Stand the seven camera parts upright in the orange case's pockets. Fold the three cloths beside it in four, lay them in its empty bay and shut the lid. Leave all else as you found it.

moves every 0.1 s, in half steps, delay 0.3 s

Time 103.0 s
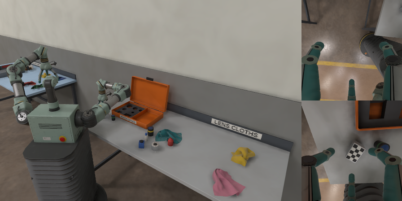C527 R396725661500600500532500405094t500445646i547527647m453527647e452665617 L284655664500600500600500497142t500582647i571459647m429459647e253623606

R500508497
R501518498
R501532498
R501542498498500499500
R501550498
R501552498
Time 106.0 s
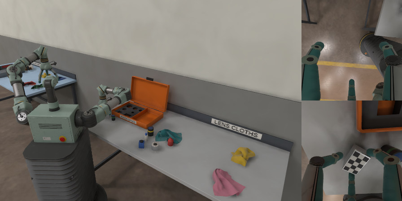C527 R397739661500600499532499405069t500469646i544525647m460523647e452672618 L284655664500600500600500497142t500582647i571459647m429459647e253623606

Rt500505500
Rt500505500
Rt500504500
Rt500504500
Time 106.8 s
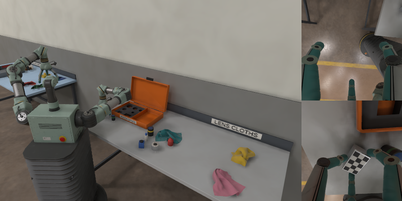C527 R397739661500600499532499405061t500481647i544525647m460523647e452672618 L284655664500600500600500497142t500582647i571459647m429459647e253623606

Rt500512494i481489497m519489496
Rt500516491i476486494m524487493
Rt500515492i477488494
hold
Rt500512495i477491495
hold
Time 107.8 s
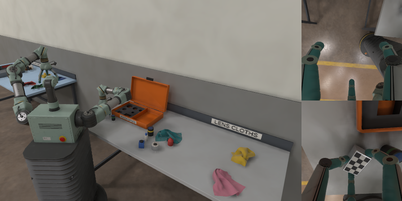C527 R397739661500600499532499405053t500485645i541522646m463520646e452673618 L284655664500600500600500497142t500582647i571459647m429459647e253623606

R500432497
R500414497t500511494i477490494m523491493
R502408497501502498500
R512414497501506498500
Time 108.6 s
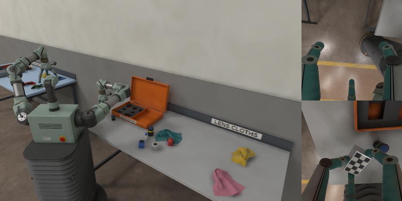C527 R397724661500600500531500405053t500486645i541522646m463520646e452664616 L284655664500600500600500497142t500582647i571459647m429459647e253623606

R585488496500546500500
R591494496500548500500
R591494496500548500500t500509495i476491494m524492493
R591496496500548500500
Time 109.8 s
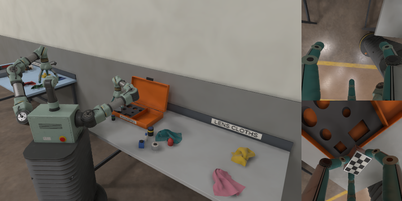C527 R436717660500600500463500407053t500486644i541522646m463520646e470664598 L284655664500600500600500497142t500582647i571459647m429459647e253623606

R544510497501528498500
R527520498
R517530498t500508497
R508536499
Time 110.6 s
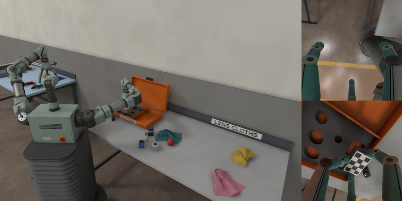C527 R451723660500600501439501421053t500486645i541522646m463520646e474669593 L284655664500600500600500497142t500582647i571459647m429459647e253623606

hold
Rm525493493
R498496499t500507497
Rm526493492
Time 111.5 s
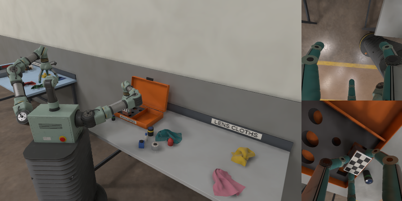C527 R451729660500600501439501421053t500486645i541522646m463520646e474672593 L284655664500600500600500497142t500582647i571459647m429459647e253623606

R503508500493500505500
R501512498495500503500m526494492
R501514498
R498516499
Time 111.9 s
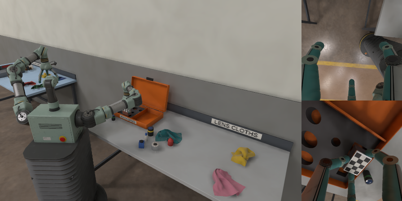C527 R451730661498600498439497421053t500486645i541522646m463520646e474672594 L284655664500600500600500497142t500582647i571459647m429459647e253623606

R498518499
R497518498t500505498
R497516498
R498516496
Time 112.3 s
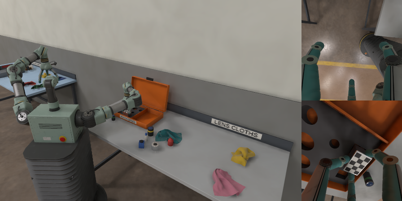C527 R452733661497600496439496421053t500486645i541522646m463520646e474673595 L284655664500600500600500497142t500582647i571459647m429459647e253623606

R497514498
hold
hold
Ri474494493
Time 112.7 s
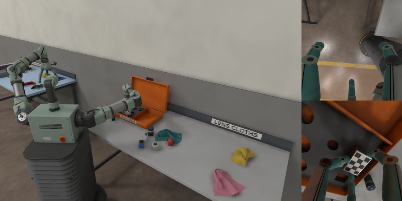C527 R452737661497600496439496421053t500485645i541522646m463520646e474675595 L284655664500600500600500497142t500582647i571459647m429459647e253623606

R500496497t500505498
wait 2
R498498499t500502499i487496498m513496497
Rt500499500i500500501m501500500
Rt500498500i501501500m499501500
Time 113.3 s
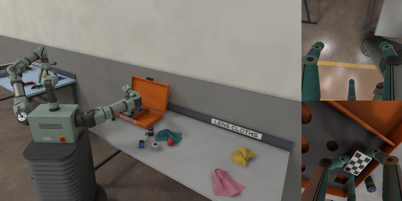C527 R452737661497600497439496421053t500485645i541523646m463520646e474676595 L284655664500600500600500497142t500582647i571459647m429459647e253623606

Rt500497500i502501500m498501500
Rt500496500i502502500m497502500
R498498496t500487501i506504500m494504500
Rt500473501i513508500m487508500
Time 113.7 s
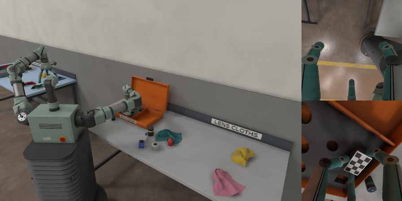C527 R452737661497600497439496421058t500484645i543524647m461521646e474676595 L284655664500600500600500497142t500582647i571459647m429459647e253623606

Rt500471501i512508500m488508500
Rt500478500i507505500m493505500
Rt500489500i500501500m500501500
Rt500495500i496498500m504498500
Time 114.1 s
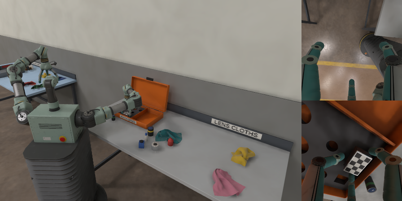C527 R452738661497600496439496421090t500460647i554530647m450528646e474676595 L284655664500600500600500497142t500582647i571459647m429459647e253623606

Ri494497500m505497500
Ri494496500m505497500
Ri494496500
Ri495497500
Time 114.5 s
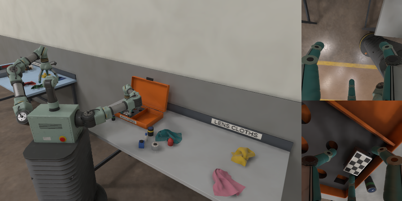C527 R452738661497600496439496421096t500448647i552530647m451528646e474676595 L284655664500600500600500497142t500582647i571459647m429459647e253623606

hold
Ri498499500
R498492499
R498484499
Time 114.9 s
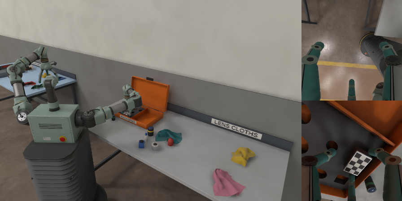C527 R452738660497600496439496421089t500448647i546526647m454526646e474676595 L284655664500600500600500497142t500582647i571459647m429459647e253623606

R498468499
R498452499
R496438499
R491430495
R483434492500504500500t500508500i493496500m508496500
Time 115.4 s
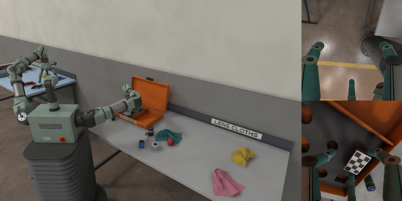C527 R452735661497600496439495421089t500448647i546526647m454526646e474674595 L284655664500600500600500497142t500582647i571459647m429459647e253623606

R470446486500512500500t500512500i490494500m511494500
R451464478501524498500t500512500i490494500m511494500
R428478468501534498500t500512500i490494500m510494500
R412490463502540497500t500502500i497498500m503498500
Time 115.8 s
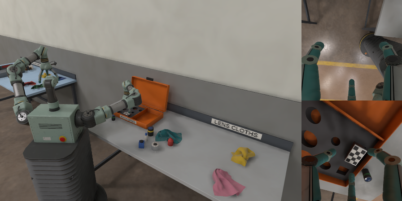C527 R450726660497600497438496422082t500452647i543525647m458525646e473670595 L284655664500600500600500497142t500582647i571459647m429459647e253623606

R403496458502544497500t500508498i490494497m510494497
R398496457502546497500t500504500i495498500m504498500
R398496457501546498500t500507499i492496498m508496498
R409500460501542498500t500501501i500500501m500500501
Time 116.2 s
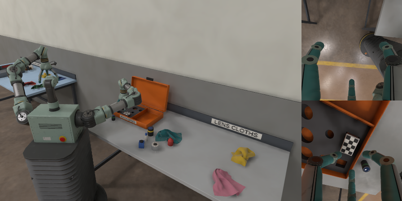C527 R440722656498600498425497434060t500463647i533519647m467519647e473670595 L284655664500600500600500497142t500582647i571459647m429459647e253623606

R425504466501538498500t500504499i494496499m505497499e483500525
R443514475501528498500t500498500i502501501m498501501e485504522
R461528482500518500500t500498501m498501501
R478536490
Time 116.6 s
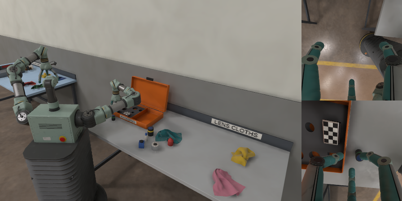C527 R426722651499600500413499451046t500469646i527516645m474515645e472670597 L284655664500600500600500497142t500582647i571459647m429459647e253623606

R488536493
R495526496
R498516496
hold
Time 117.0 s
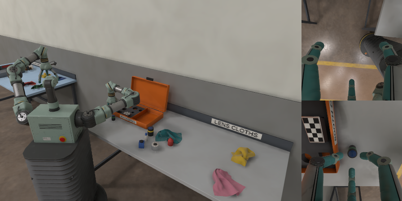C527 R419726647500600500407500462049t500467647i528516646m472516646e470672599 L284655664500600500600500497142t500582647i571459647m429459647e253623606

hold
hold
hold
R500506500
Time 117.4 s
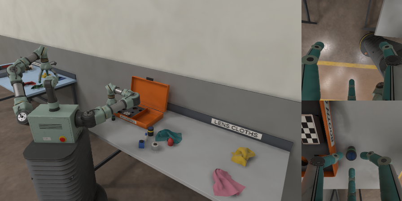C527 R419730647500600500407500462050t500467647i528516646m472516646e471674600 L284655664500600500600500497142t500582647i571459647m429459647e253623606

R501518498
R501530498
R501538498
R501538498
R501534498
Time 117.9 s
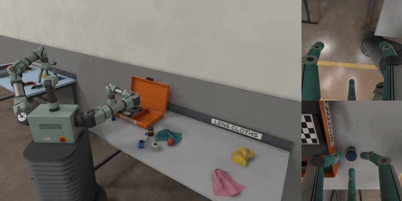C527 R419731647500600500407500462050t500467647i528516646m472516646e471674600 L284655664500600500600500497142t500582647i571459647m429459647e253623606

R500522497
R500512497
R498504499501500498500
Rt500505499i497498500m503498500
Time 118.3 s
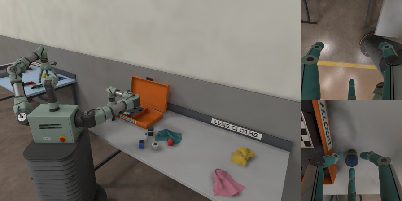C527 R419737647500600500407500462050t500467647i528516646m472516646e471678600 L284655664500600500600500497142t500582647i571459647m429459647e253623606

Rt500506499i496498500m504498500
Rt500506500m504498500
Rt500505500i496498500m504498500
Rt500504500i496498500m504498500
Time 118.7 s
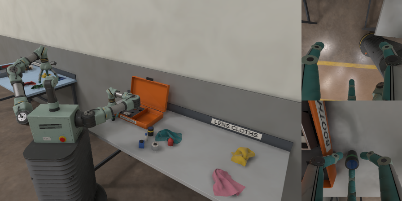C527 R419739647500600500407500462047t500469647i527516646m473516646e471679600 L284655664500600500600500497142t500582647i571459647m429459647e253623606

R500496497t500505500i496498500m504497500
Rt500505500i496498500m504497500
Rt500505500i496498500m504497500
Rt500499500i501500500m501499500
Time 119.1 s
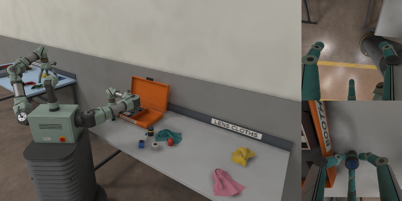C527 R419739647500600500407500462035t500475646i523513646m478513646e471679600 L284655664500600500600500497142t500582647i571459647m429459647e253623606

Rt500506498i493495497m507496497
Rt500512495i486491493m514492493
hold
Rt500511495m512493494
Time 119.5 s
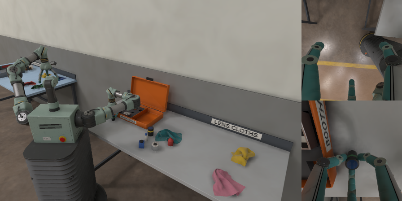C527 R419739647500600500407500462031t500477647i521513647m480512647e471679600 L284655664500600500600500497142t500582647i571459647m429459647e253623606

hold
hold
R498486499
R498474499
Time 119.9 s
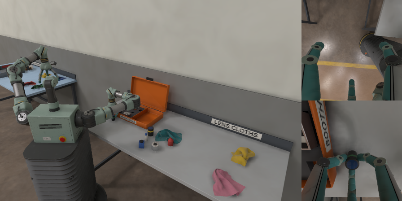C527 R419739647500600500407500462029t500479646i520512646m481511646e471679600 L284655664500600500600500497142t500582647i571459647m429459647e253623606

R498452499
R498432499
R500416497i486492493m513492493
R504408501t500512494i484491492m514491492
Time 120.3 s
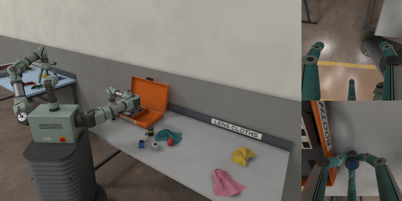C527 R419736647500600500407500462029t500479646i520512646m481511646e471677600 L284655664500600500600500497142t500582647i571459647m429459647e253623606

R521414509t500514494i483490491m516490491
R544428522t500515493i482489490m517489491
R576450540
R601472553i482489491
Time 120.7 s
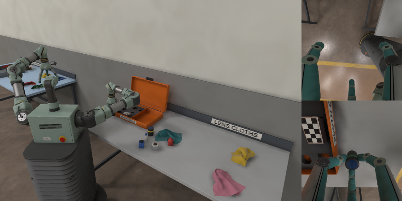C527 R420725648500600500407500462028t500479646i520512646m481511646e471672599 L284655664500600500600500497142t500582647i571459647m429459647e253623606

R618488564
R626494567
R629496570
R630496568
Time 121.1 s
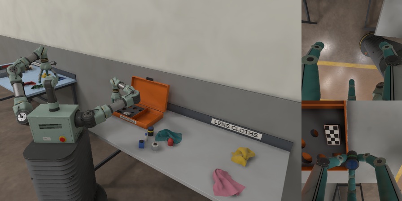C527 R431718654500600500407500462028t500479646i520512646m481511646e471668597 L284655664500600500600500497142t500582647i571459647m429459647e253623606

R630496568
R628496567
R622496565
R615498561501500498500
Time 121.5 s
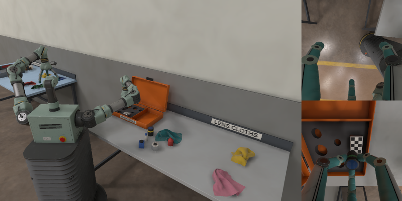C527 R454718667499600500407499462028t500479646i520512646m481511646e470667598 L284655664500600500600500497142t500582647i571459647m429459647e253623606

R597502552
R577510541
R552520528
R530530517
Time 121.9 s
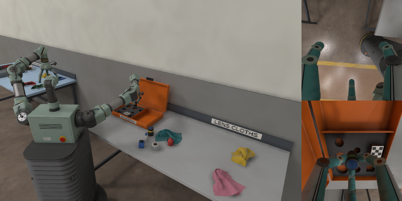C527 R472718677499600499407499463028t500479646i520512646m481511646e463666607 L284655664500600500600500497142t500582647i571459647m429459647e253623606

R515538507
R507542501
R500538497
R498532496
